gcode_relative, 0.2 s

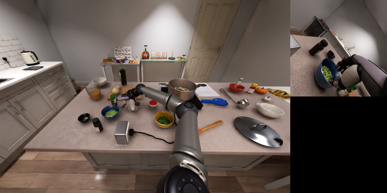R 558 -350 1024, 28 21 -94, 71 61 35, 30, tips 13 19 104, 17 61 105, 3 61 105, -10 61 102. Base. Head -51 35. Camera 106 -71 1467, 51 -63 -58, -78 -63 0

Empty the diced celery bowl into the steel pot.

G91 G1 X0.7 Y0.4 Z-2.0 A0.0 B0.0 C0.0 S29.3
